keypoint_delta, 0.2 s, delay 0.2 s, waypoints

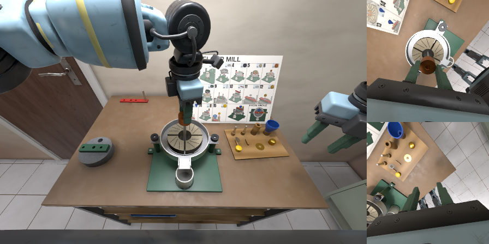R 341 275 185, 0 100 0, 85 0 -53, 44. L 5 261 276, 0 100 -1, 25 -1 -97, 39. Base. Head 0 47. Camera 476, 0 73 68, 100 0 0

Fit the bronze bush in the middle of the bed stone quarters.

R500500500500500500500500500 L500509498499500509502499499 B500500500 E500499
